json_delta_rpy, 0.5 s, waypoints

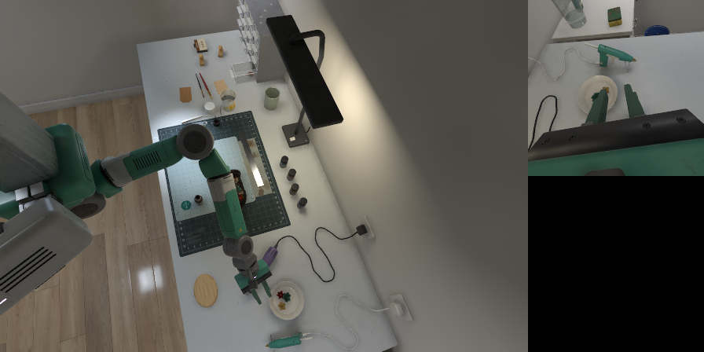R 468 375 148, 76 9 -64, 12 -99 0, 30. Base. Camera 439 306 1163, -34 24 -91, 43 90 8

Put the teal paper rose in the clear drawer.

{"arm": {"position": {"x": 3.4, "y": 7.2, "z": -8.0}, "rotation": {"roll": 0.0, "pitch": 0.5, "yaw": 6.8}, "grip": 0.38}, "base": {"forward": -0.2, "left": 0.0, "turn_left": 0.0}}
